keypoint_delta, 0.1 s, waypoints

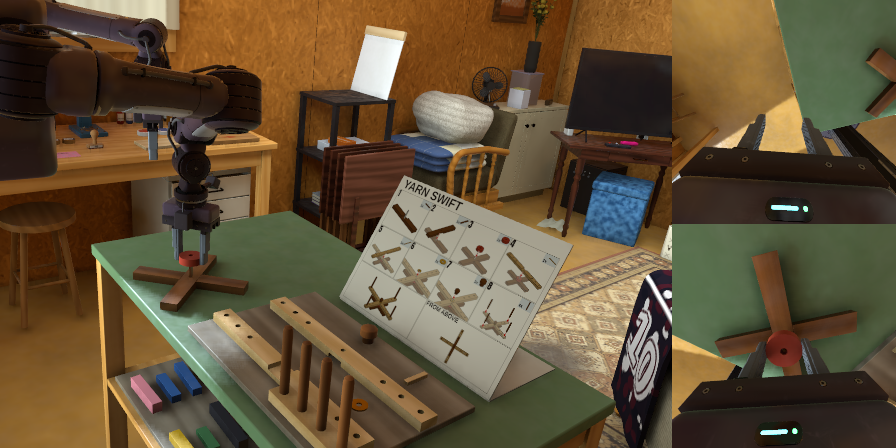R -263 580 1241, 0 100 0, 96 0 -27, 48. L -424 442 1542, 0 100 0, 28 0 -96, 52. Base. Camera 647, 3 36 93, 100 -9 0

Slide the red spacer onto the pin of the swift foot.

R499524500511501497492500501 L500500501500500498500501498 B500499501
